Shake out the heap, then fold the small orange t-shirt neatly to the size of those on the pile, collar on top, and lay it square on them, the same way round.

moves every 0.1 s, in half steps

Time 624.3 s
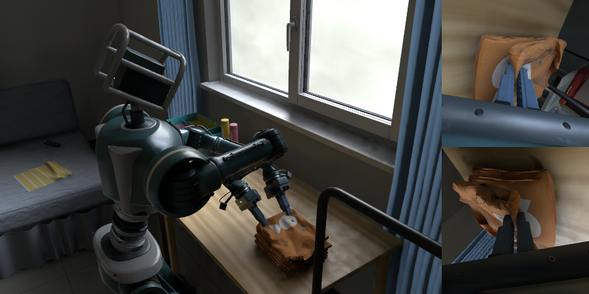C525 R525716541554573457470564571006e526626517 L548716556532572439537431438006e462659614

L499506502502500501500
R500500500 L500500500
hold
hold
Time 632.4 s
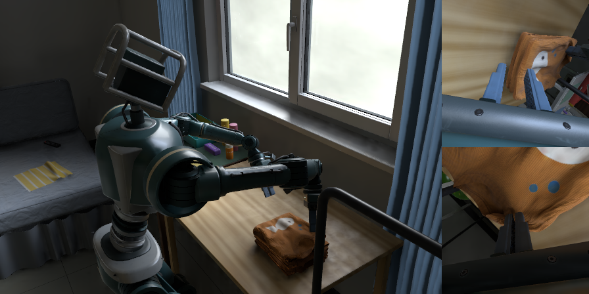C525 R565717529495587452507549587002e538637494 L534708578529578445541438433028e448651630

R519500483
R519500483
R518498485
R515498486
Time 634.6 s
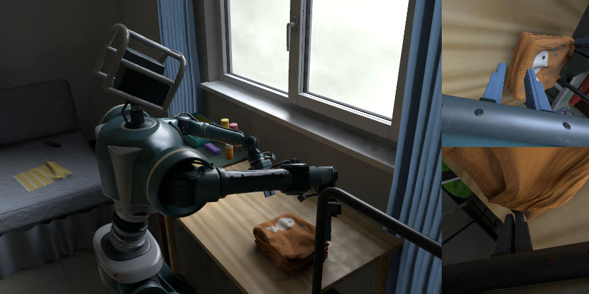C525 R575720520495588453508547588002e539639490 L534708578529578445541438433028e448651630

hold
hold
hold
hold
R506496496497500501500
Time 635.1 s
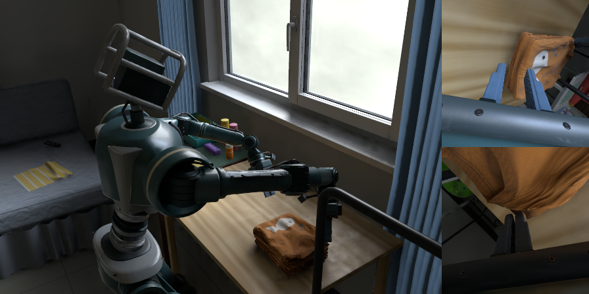C525 R575721520495588453507548588002e539640491 L534708578529578445541438433028e448651630

R509494493493500502500
R509492493493500502500
R506488496493498502500
R504480495493498502500
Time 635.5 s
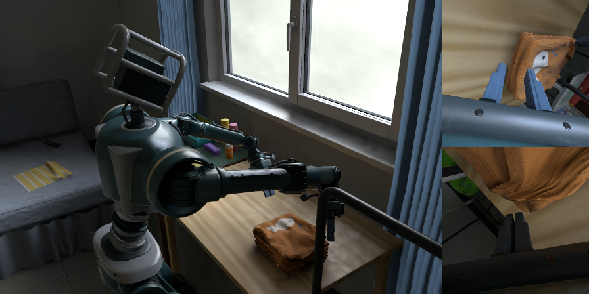C525 R577718519494585448506552585002e538640493 L534708578529578445541438433028e448651630

R503474499492500499500
R502470501492500497500
R499468502492500497500
R497468503
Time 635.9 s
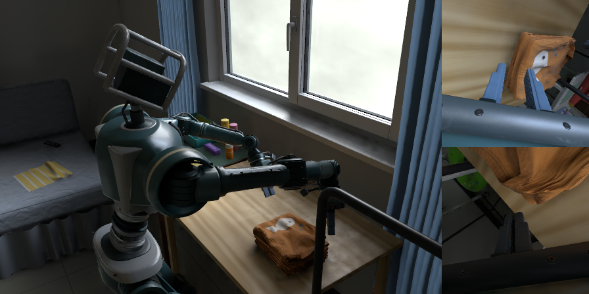C525 R577712519495583444507556582002e538638494 L534708578529578445541438433028e448651630

R493470508499498497500
R486472514
R481472519503500499500
R475472523503500497500
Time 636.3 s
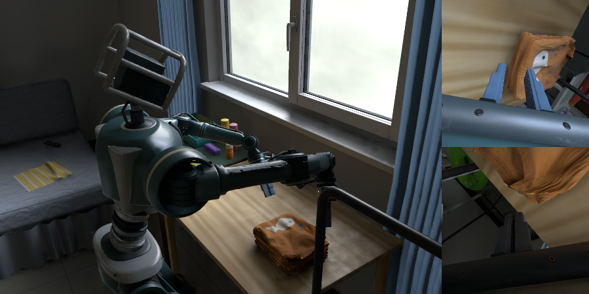C525 R574706522497583445507556583002e539633493 L534708578529578445541438433028e448651630

R473474522
R482482515
R494494506
hold
hold
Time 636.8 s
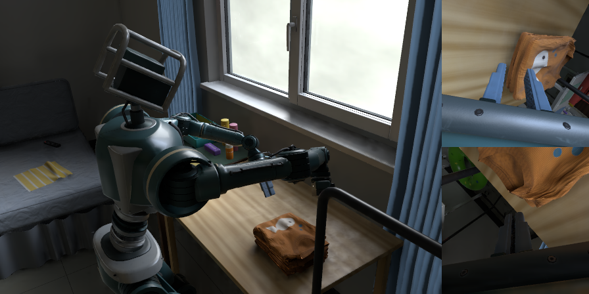C525 R571703525498583445507555583002e539630493 L534708578529578445541438433028e448651630

R488518504504500501500
R475534510508500503500
R471540511508500503500
R478536509508502501500
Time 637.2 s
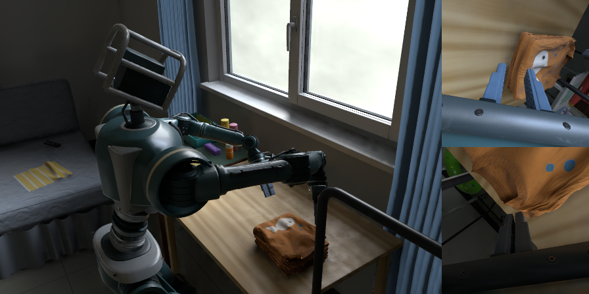C525 R567708526497585448507552585002e539632492 L534708578529578445541438433028e448651630

R485532507508502503500
R490526505508502503500
R495524502
R501520498
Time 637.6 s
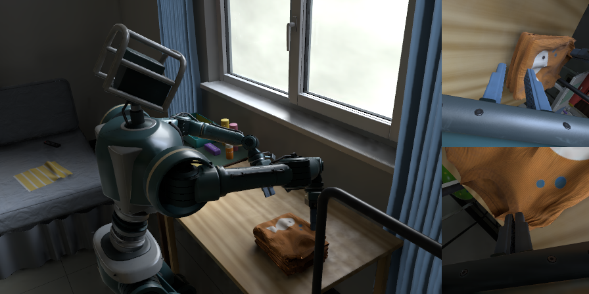C525 R565714527495588452507548587002e539635491 L534708578529578445541438433028e448651630

R506518496
R508514494
R508508496
hold
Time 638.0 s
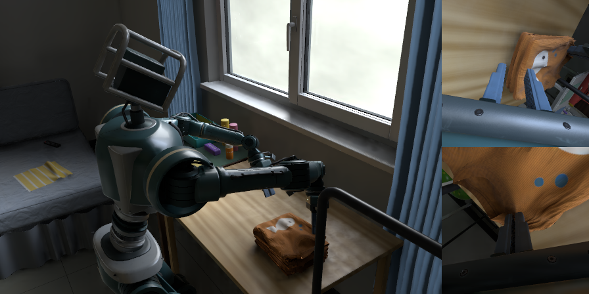C525 R566717526495588452507548587002e539637491 L534708578529578445541438433028e448651630

hold
hold
R503502499
R507504498
R510506497
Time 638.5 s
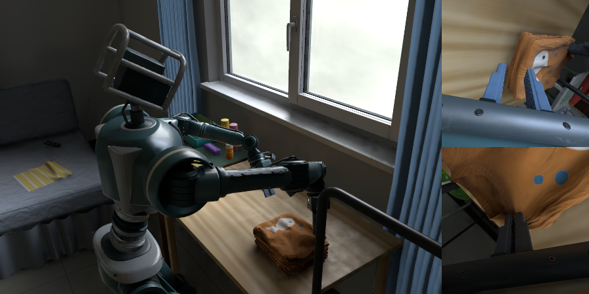C525 R567718526495588452507548587002e539638491 L534708578529578445541438433028e448651630

R509506499502498501500
R508506496
R508508496
R508508496
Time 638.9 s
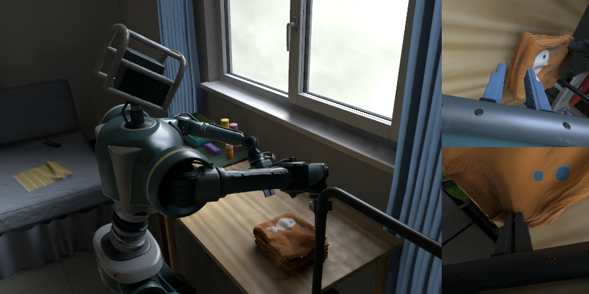C525 R569719525495588453506547588002e539639492 L534708578529578445541438433028e448651630

R507508498
R510508497
R508510496
R507510498
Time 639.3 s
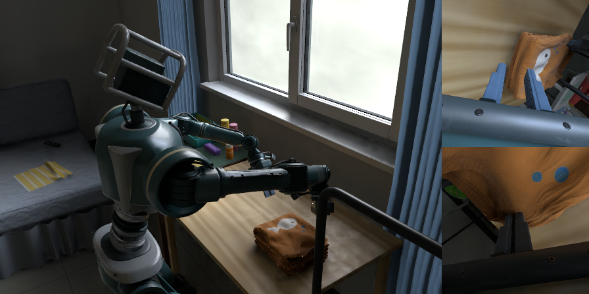C525 R570721525495588453506547588002e538640492 L534708578529578445541438433028e448651630

R507510498
R505508498
R503506499
R500500500
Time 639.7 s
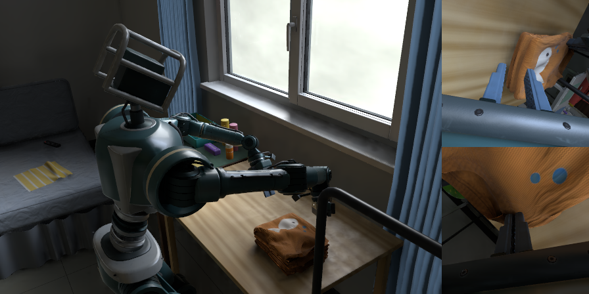C525 R571722525495588453506547588002e538641493 L534708578529578445541438433028e448651630

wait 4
R500502500
hold
hold
hold
R496502501
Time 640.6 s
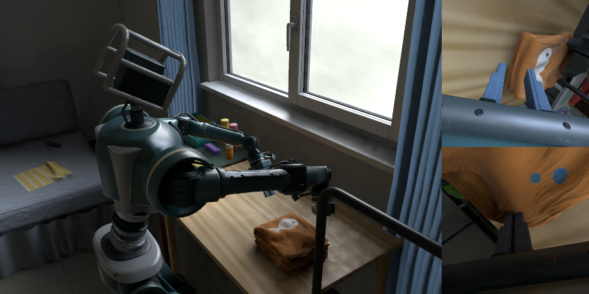C525 R571722525495588453506547588002e538641493 L534708578529578445541438433028e448651630

R491502501
R491500501
R491500501498502499500
R491500501
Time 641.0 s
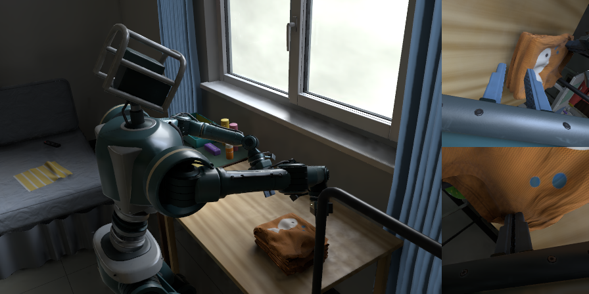C525 R569721525495588452507548587002e538640493 L534708578529578445541438433028e448651630

R493498502
R496492501
R496488501
R496482501
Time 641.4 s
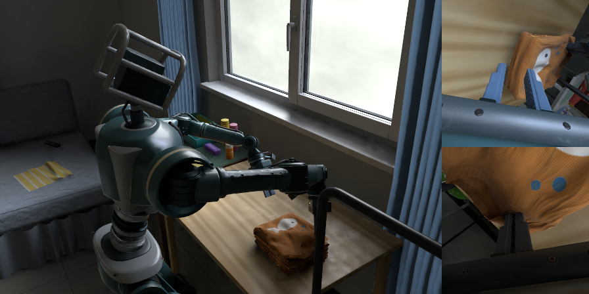C525 R568720525495588452507548587002e539639492 L534708578529578445541438433028e448651630

R497476501
R497472503
R496470505
R493464508
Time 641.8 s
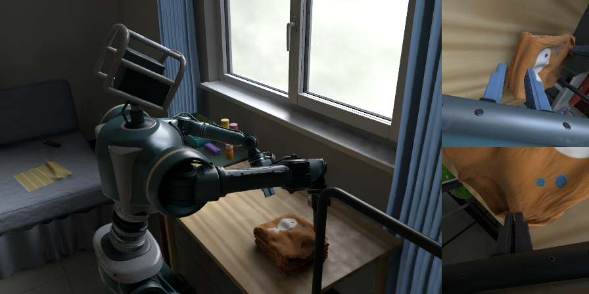C525 R567714526495588452507548587002e539636491 L534708578529578445541438433028e448651630

R492458510
R492454512
R492454512
R495470507
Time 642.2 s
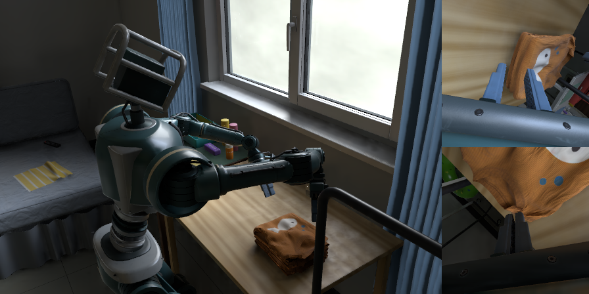C525 R565704529495588452507548587002e540631490 L534708578529578445541438433028e448651630

R499490502
hold
hold
R485494507503496499540 L492494510502500501540
